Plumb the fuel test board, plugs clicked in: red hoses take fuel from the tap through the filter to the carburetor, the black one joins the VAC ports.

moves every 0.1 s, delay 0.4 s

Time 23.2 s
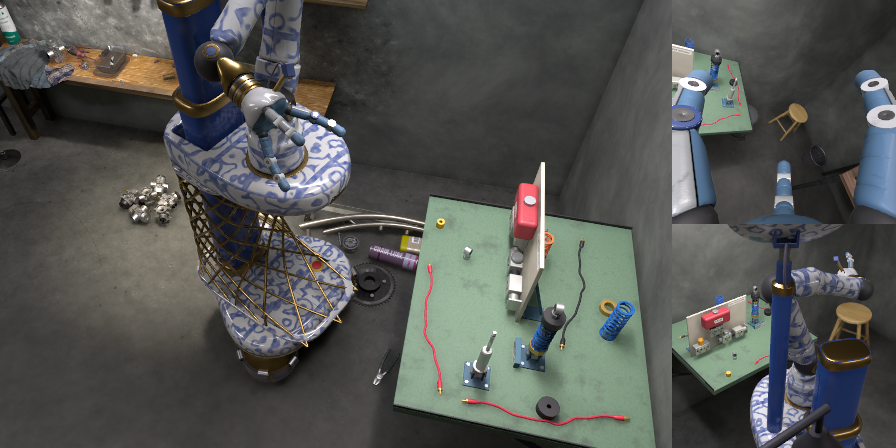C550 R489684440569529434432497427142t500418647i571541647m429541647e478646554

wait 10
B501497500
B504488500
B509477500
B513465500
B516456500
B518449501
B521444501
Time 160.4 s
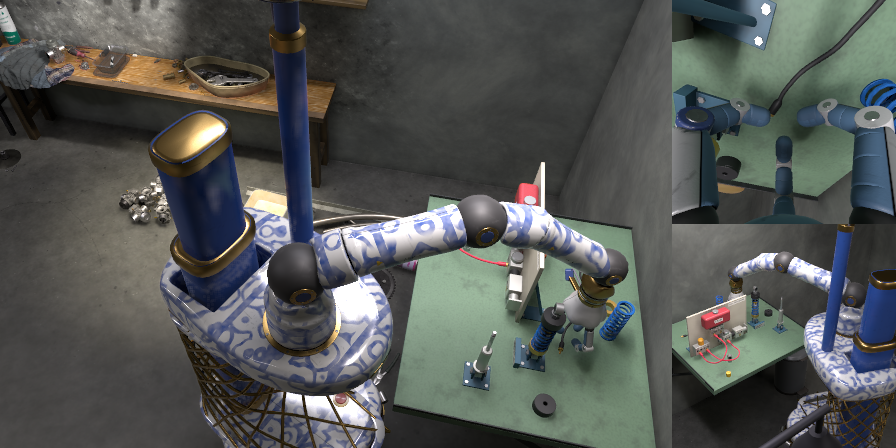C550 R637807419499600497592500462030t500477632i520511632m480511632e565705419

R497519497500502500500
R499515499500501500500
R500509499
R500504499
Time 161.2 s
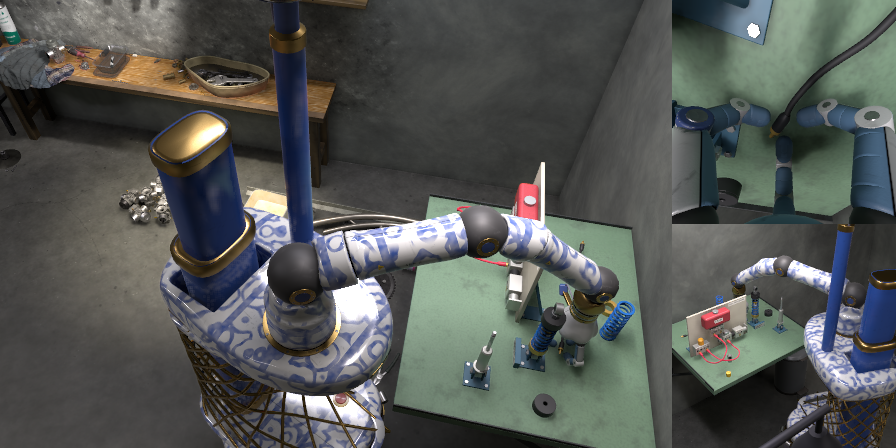C550 R635818416499600497591500458030t500477632i520511631m480511632e567711417

R499502499t500505501i497499501m504498500
R499501499
R499502499t500504500i496498501m504497500
Rt500503500i497498501m504497500
Rt500503500i497498501m504497500
Rt500503501i497498501m504498500
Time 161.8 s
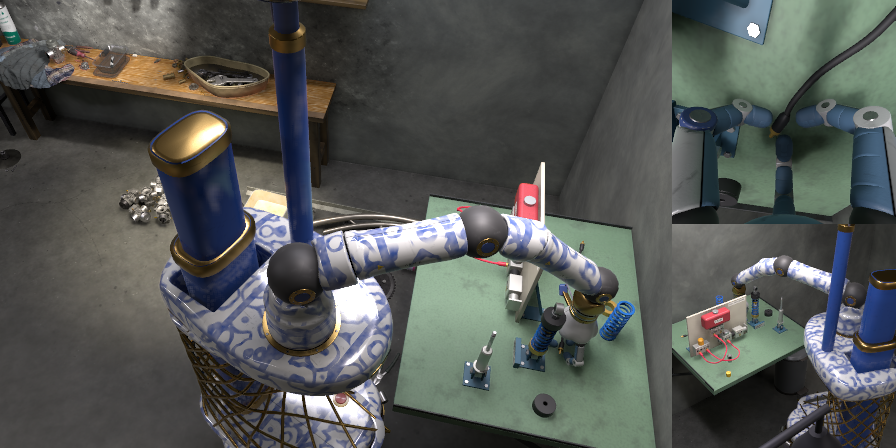C550 R635818416499600497591500458025t500480632i518510632m482510633e567711417

Rt500501501i497498501m502499500
Rt500499500i500501500
Rt500501499i498499499m503498498
Rt500502498i497498497m505497496
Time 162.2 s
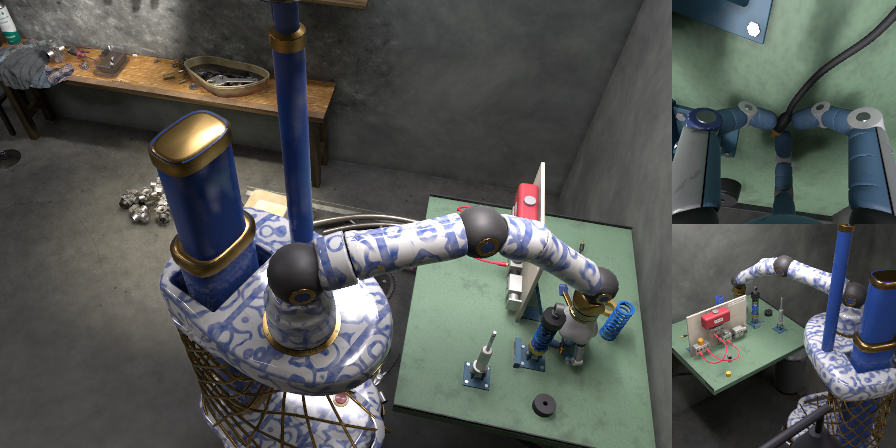C550 R635818416499600497591500458015t500484633i514508632m487507633e567711417

hold
Rt500503499i497498499
Rm503497498
R500497500
R500494500
R500491501
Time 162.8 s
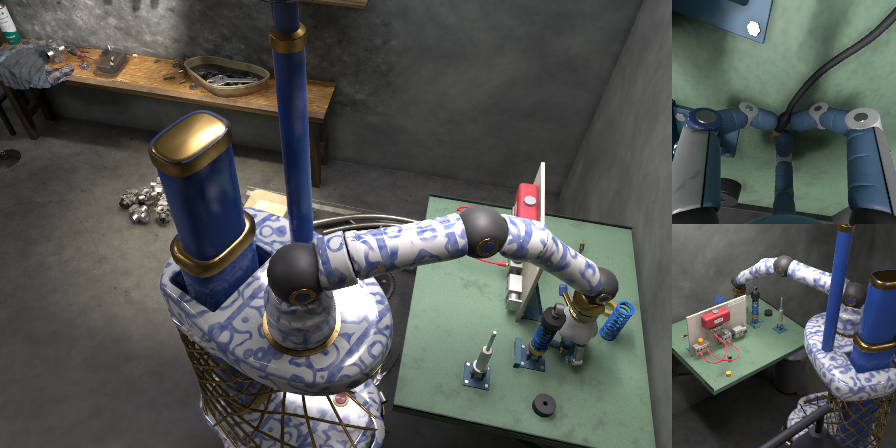C550 R634818416499600497591500458013t500484631i513507631m489507632e567711417

R501489501t500502499i501500501m501498500
R502486501
R502484501
R501489501t500503499i499498500m502497499
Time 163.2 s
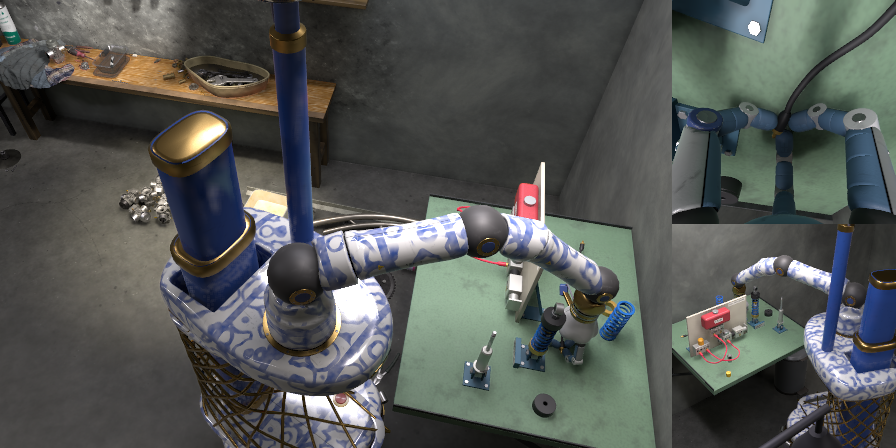C550 R634816416499600497591500458012t500485632i511507631m489507631e566709417

R500496500i500498499m501497499
Ri499498499
hold
hold
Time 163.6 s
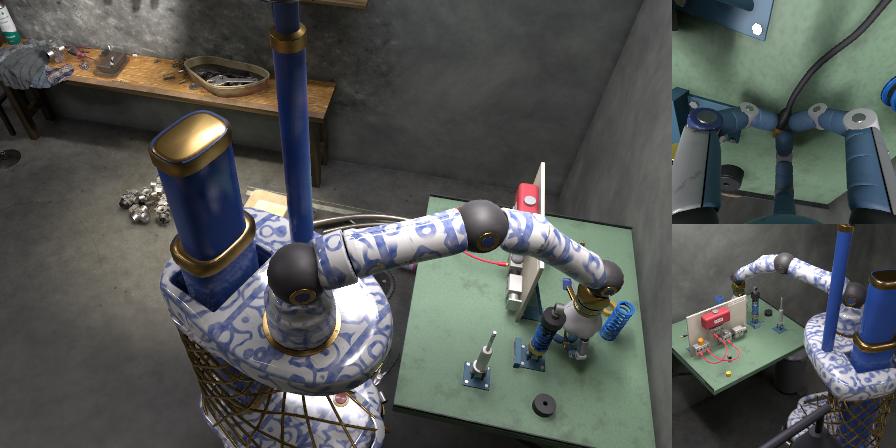C550 R635811416499600497591500458012t500485632i512507632m489507632e566707418

R501493501t500503498
R501484501
R501471501
R501462501500501500500
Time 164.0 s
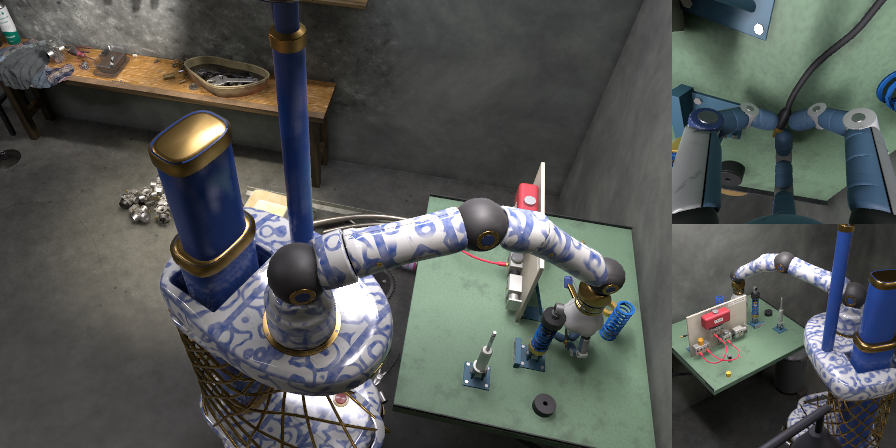C550 R635810416499600497591500458012t500485632i512507632m489506632e566706418

R502457501500502500500
R502455501500503501500
R501454500499504501500
R500454500499505501500i498498498e491482504
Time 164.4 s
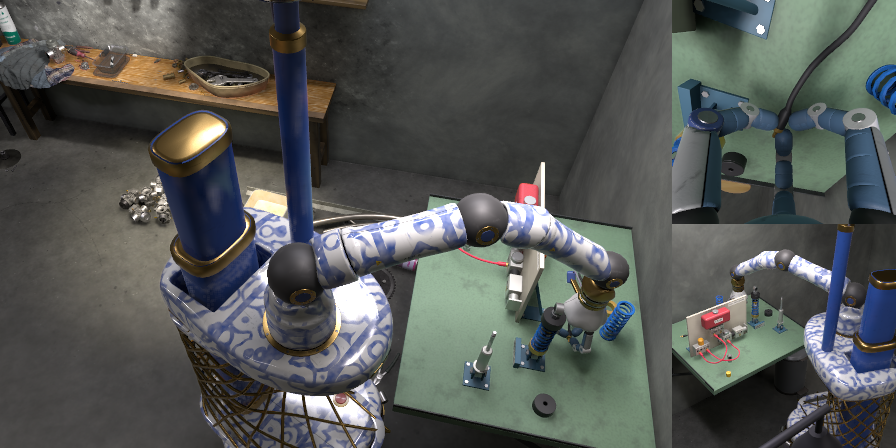C550 R636801416499600497591500458012t500485632i512507632m489506632e564699418

R498455499499507501500t500504498i498497498m502497499
R497455499499510501500
R496456497498513501500i498497498
R495459496498515501500
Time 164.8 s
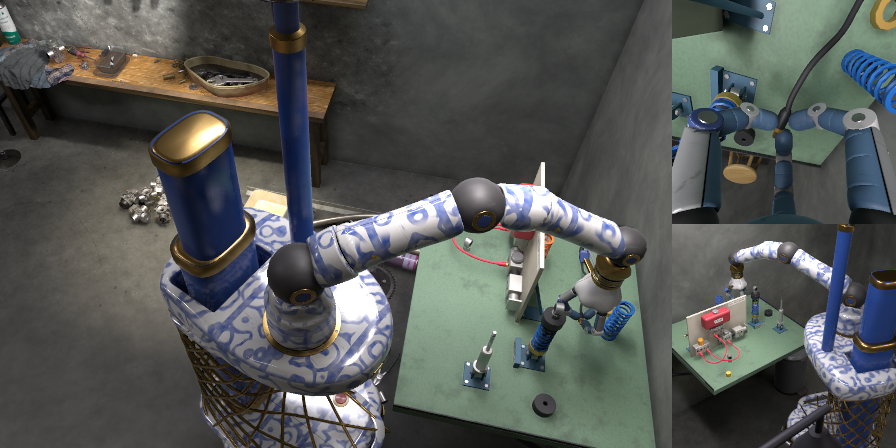C550 R636785417498600496589500455012t500485632i512507632m489506632e561692418

R494462496498517502500
R492466495497519502500
R491471495497521502500
R490475496498522503500
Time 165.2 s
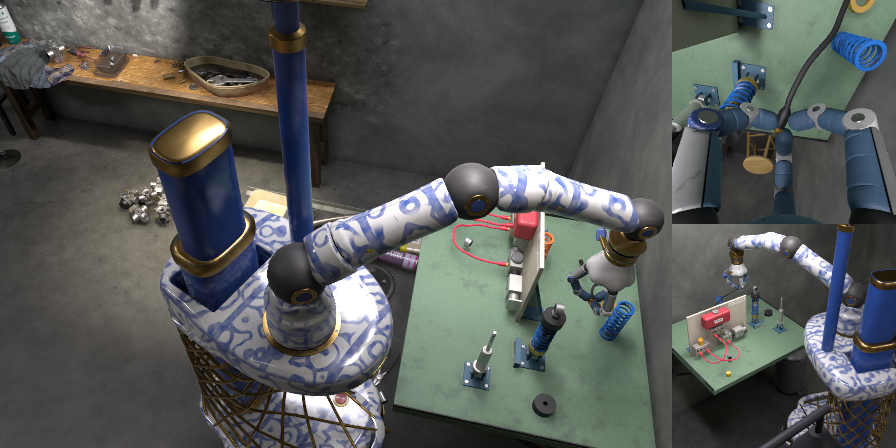C550 R635763416496600495580500440011t500485632i512507632m490506632e557683419

R491479496498522503500
R491482496498522503500
R491486497498522503500
R490491498498522503500
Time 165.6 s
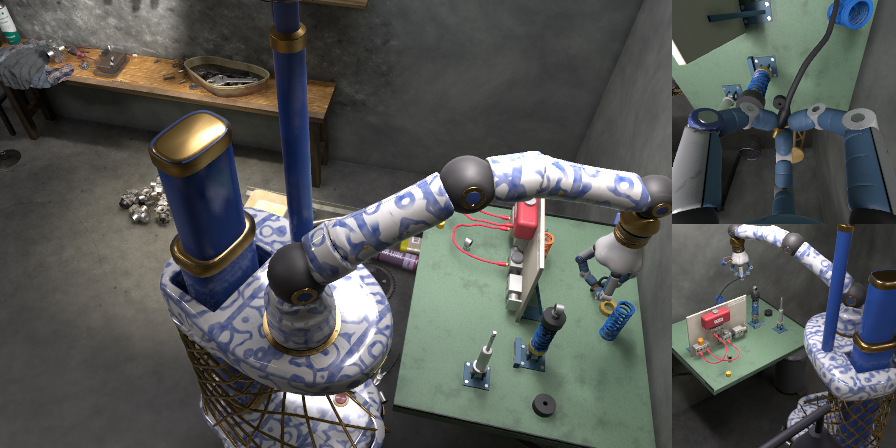C550 R632749414491599493560499420011t500485632i512507632m490506632e556681418

R490496499498521503500
R488499501499520503500
R489501502500514503500
R490502501500508502500
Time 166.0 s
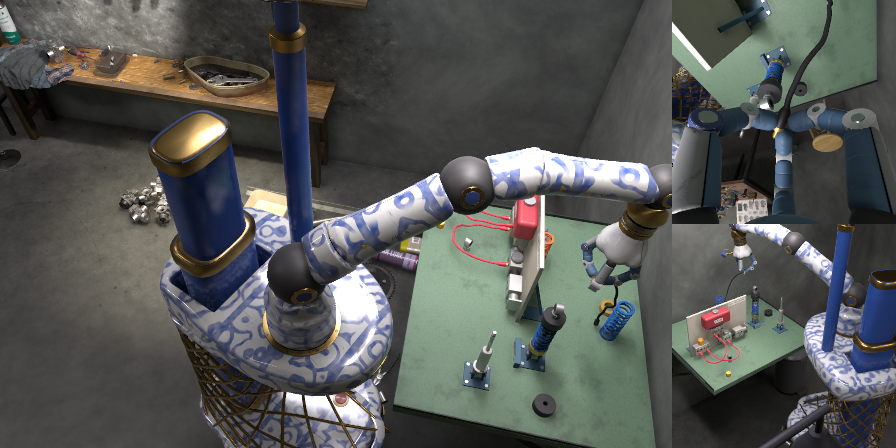C550 R628742412484599494531499405011t500485632i511507632m490506632e556680417

R494502500
R497501500500501500500
R500500500
hold
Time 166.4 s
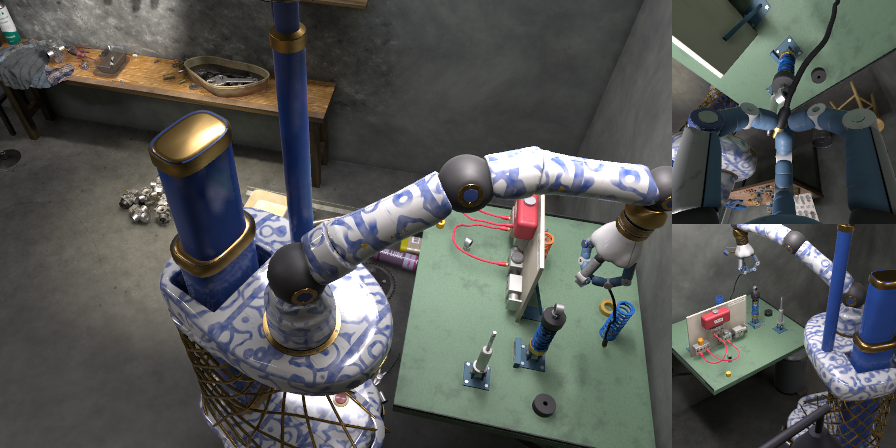C550 R623742413479598497507499400011t500485632i511507632m490506632e555679417

hold
hold
B499500500
B493497500
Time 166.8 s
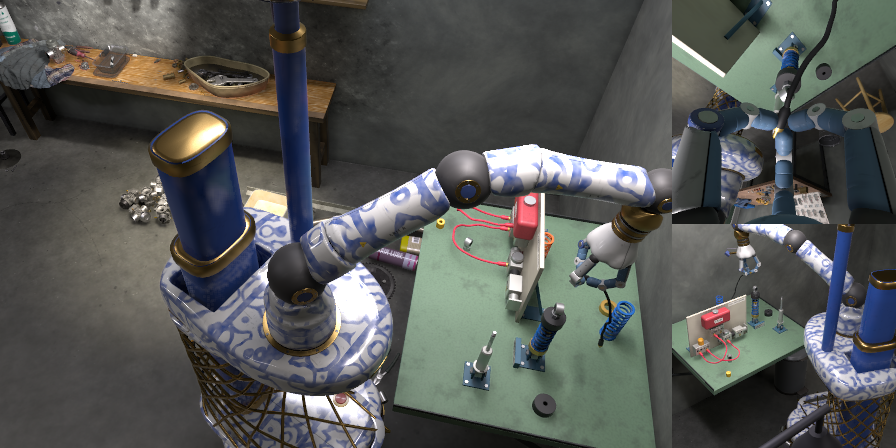C550 R622742413478598498504499400011t500485632i511507632m490506632e554678418

B481493500
B468488500
R498498501500500499500 B457484500
B449481500
B443480500
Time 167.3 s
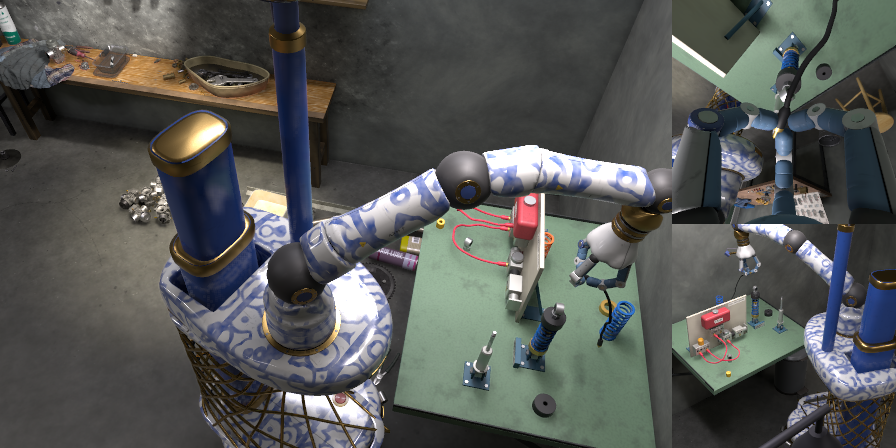C550 R620743413478597498504499400011t500485632i511507632m490506632e551678419

B442479501
B444480501
B451482500
B460485500
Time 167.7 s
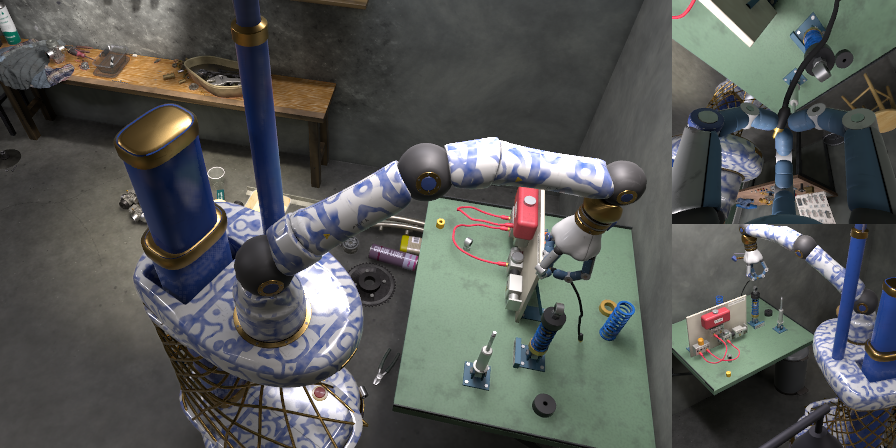C550 R600742419478598498504499400011t500485632i511507632m490506632e529678426

B471489500
B484494500
hold
hold
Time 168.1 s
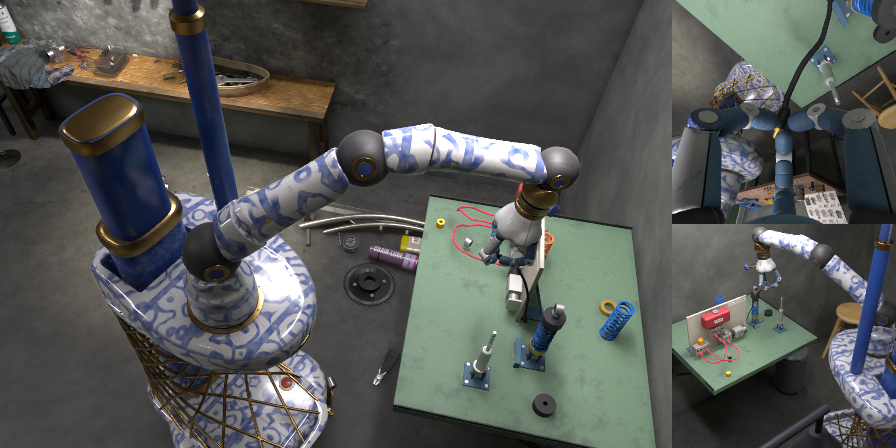C550 R577742427479598498504499400011t500485633i511507632m490506632e507677432

hold
hold
hold
hold
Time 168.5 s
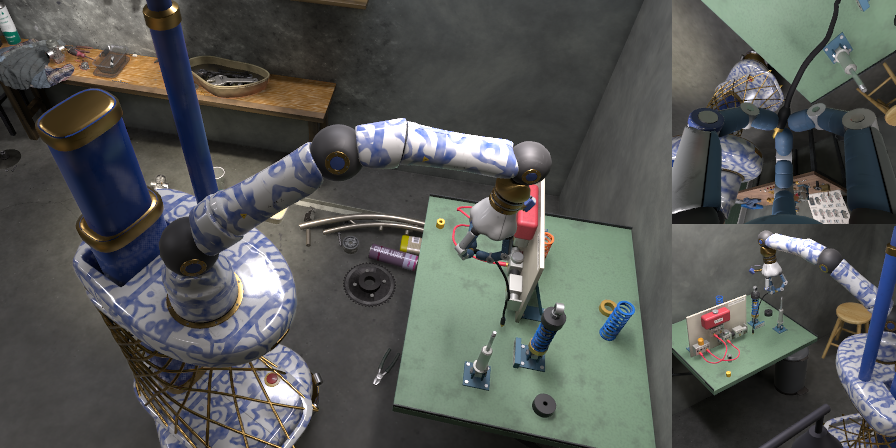C550 R571742429479598498504499400011t500485632i511507632m490506632e503677434

hold
hold
hold
R492502501500501499500
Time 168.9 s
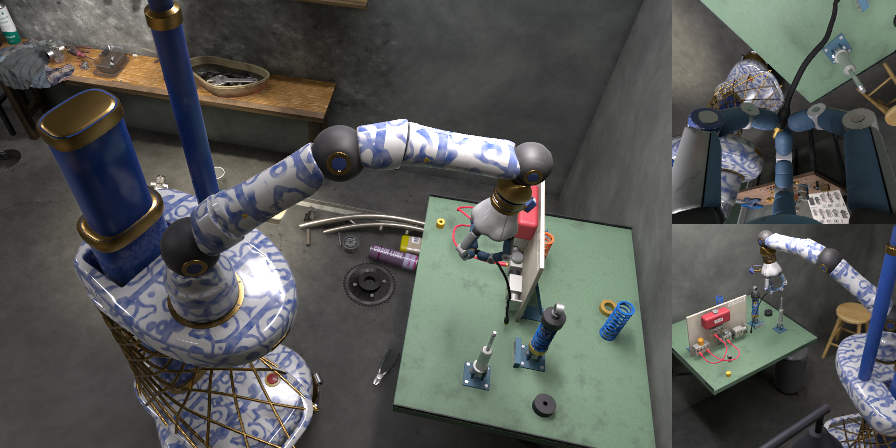C550 R571742429478598498504499400011t500485633i511507632m490506632e503678434

R483506503500501498500
R471511506500502496500
R461518509501503494500
R455523510501503493500
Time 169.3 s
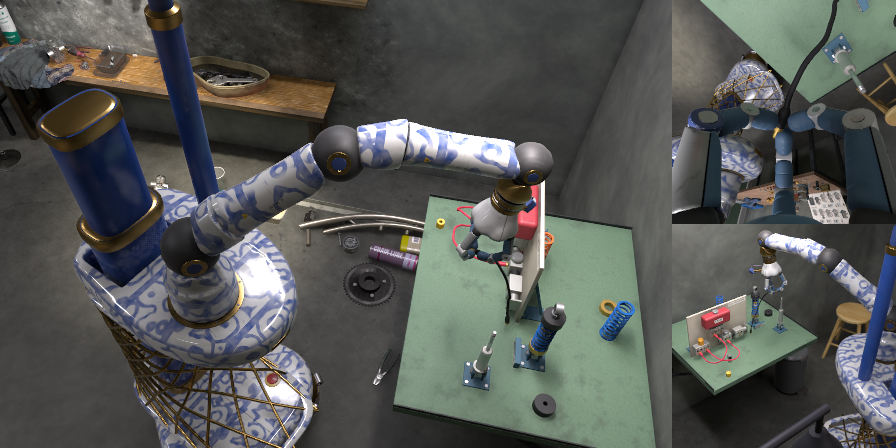C550 R571742429479598498504499400011t500485632i511507632m490506632e502676434

R455526511500503494500
R458531510500503494500
R461534510501503494500
R464537509501504494500
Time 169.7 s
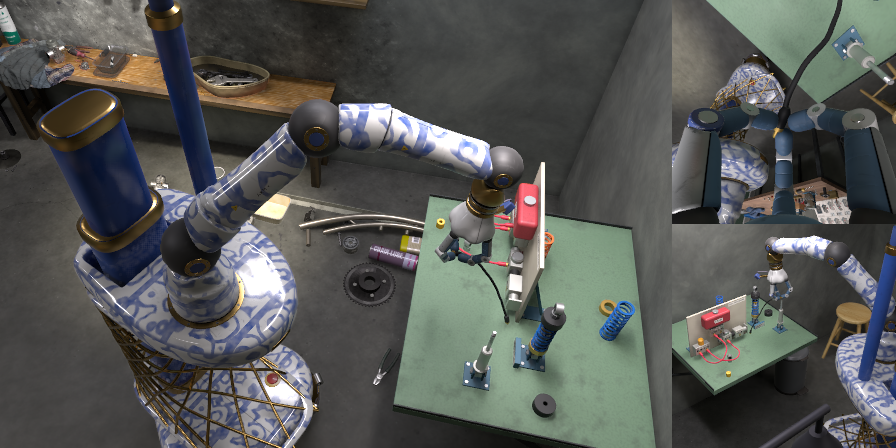C550 R560748431484599499501499400011t500485632i511507632m490506632e491664438

R468541508500504494500
R472543507500503493500
R475545506501503493500
R478547505501503493500
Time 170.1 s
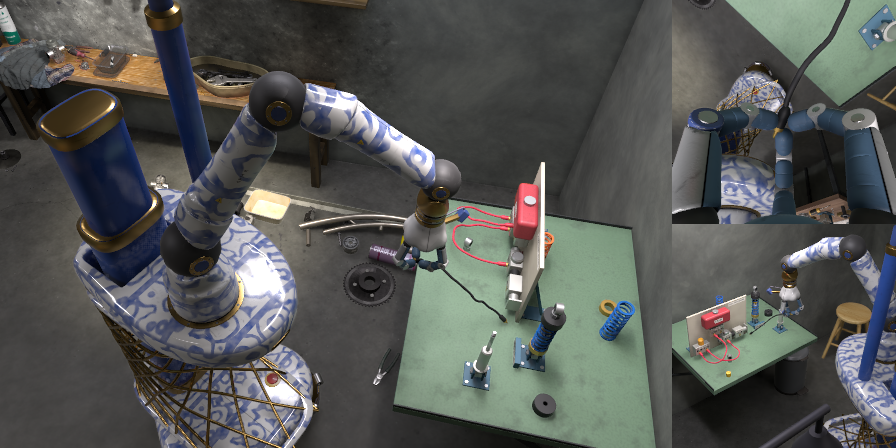C550 R540762436495600500495500400011t500485632i511507632m490506632e475653440

R482549504501503493500
R485550503500503494500
R489550501500504494500
R495551500501504493500
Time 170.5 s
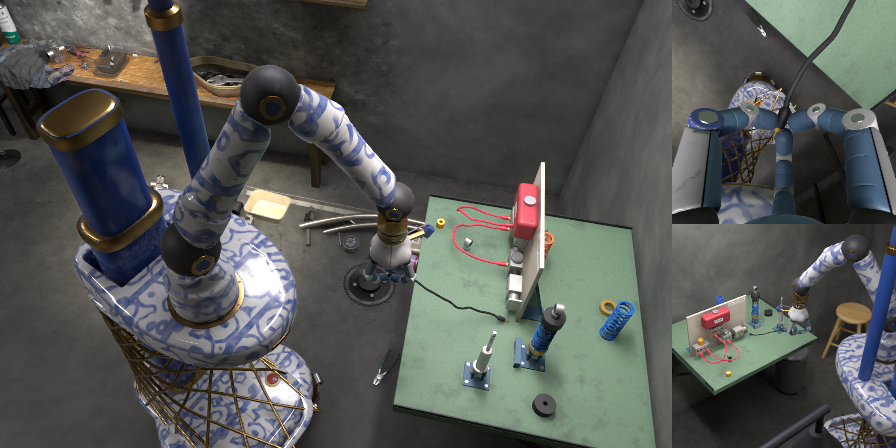C550 R530779439504600500490500400011t500485632i511507632m490506632e475653442

R500552498501503493500
R503550498501503493500
R503546499501503493500
R503535500501502494500
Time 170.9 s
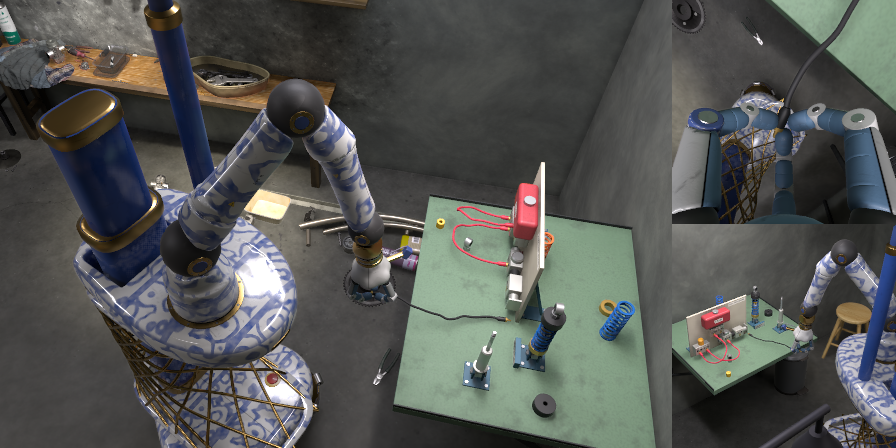C550 R523804440514599499484501401011t500485632i511507632m490506632e492665439

R504522500501501496500
R502511500t500504496i500497499
hold
hold
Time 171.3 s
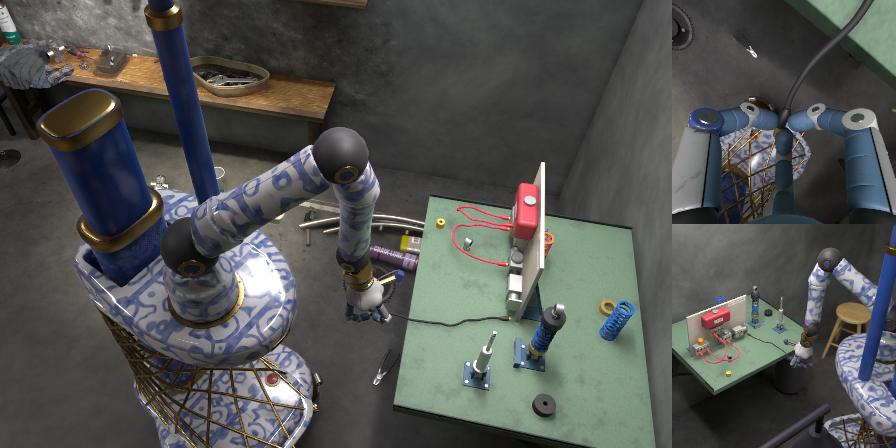C550 R524824439522597498479503402010t500485632i511506631m490506633e507683430

hold
hold
hold
Rt500502499i500499500m501498499
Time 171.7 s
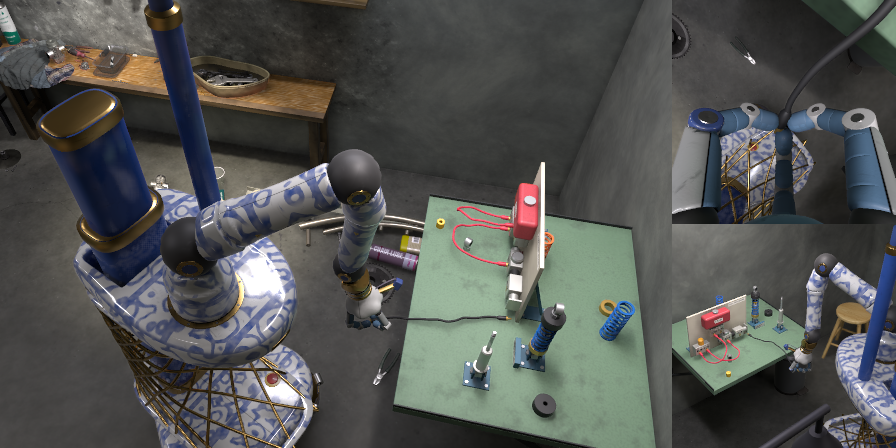C550 R524828439525597499479504402010t500485631i511506631m490506633e509686428

Rt500501500i499500500m501500500
Rt500499500i501501500m499501500
Rt500498500i502501500m498501500
Rt500497500i503501500m497501500
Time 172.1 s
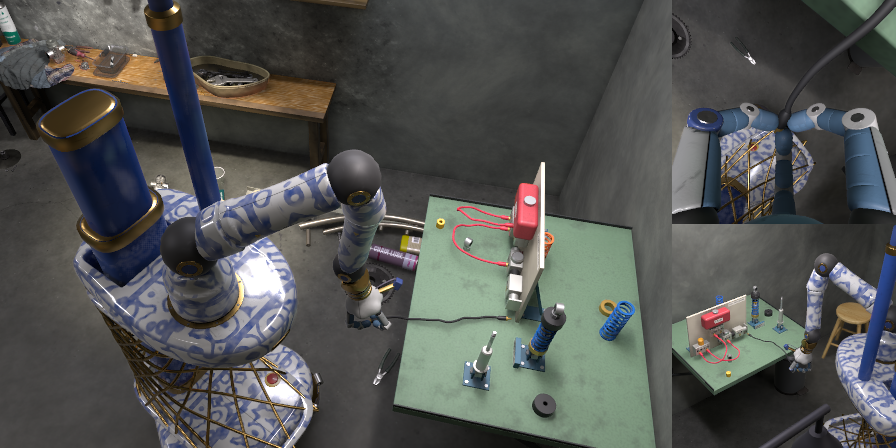C550 R525828439525597499479504402010t500485631i511506631m490506633e509686428

Rt500497500i503501500m497501500
Rt500492501i508504501m490505500
Rt500487501i512507501m486508500
hold
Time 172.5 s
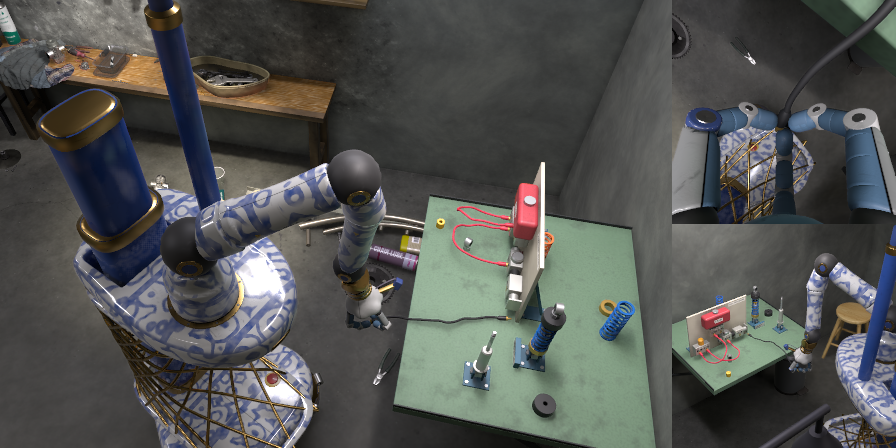C550 R525828439525597499479504402014t500483632i513507631m488507633e509686428

Ri508505501
hold
hold
hold
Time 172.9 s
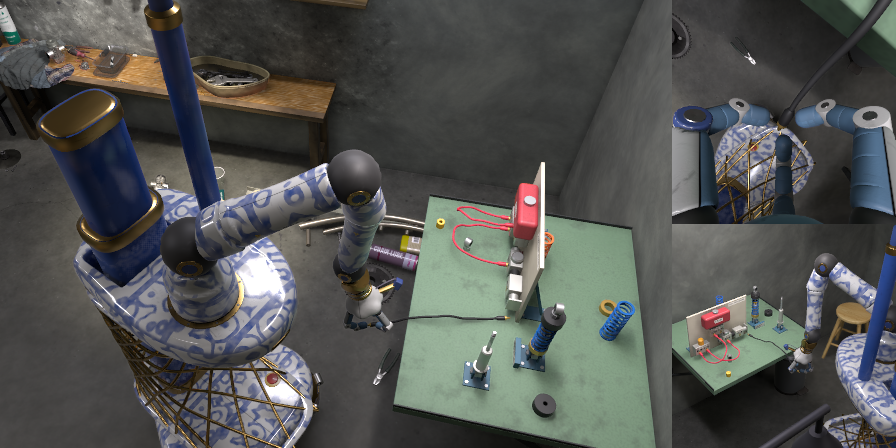C550 R525828439525597499479504402034t500474633i521511632m479512633e509686428

hold
R500497500
R500493500
R500485500500500502500
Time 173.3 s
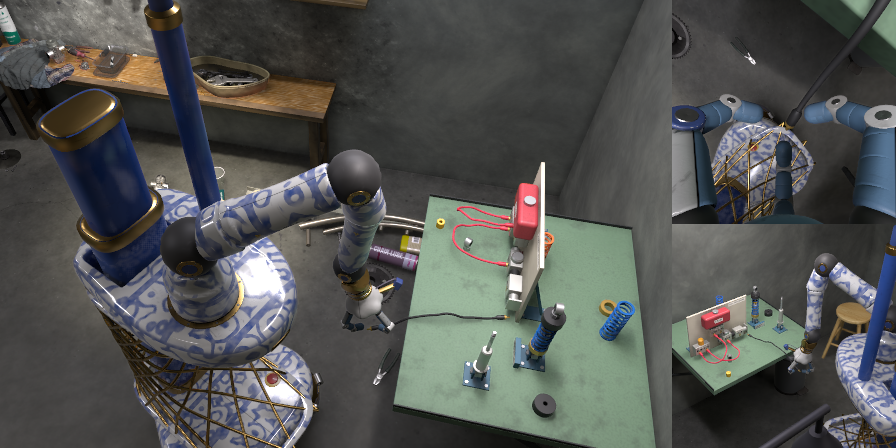C550 R525828439525597499479504402045t500469633i526515633m474515633e509686428

R499476500500500505500
R498470500500501507500
R499468500500500508500
R499468500500500508500
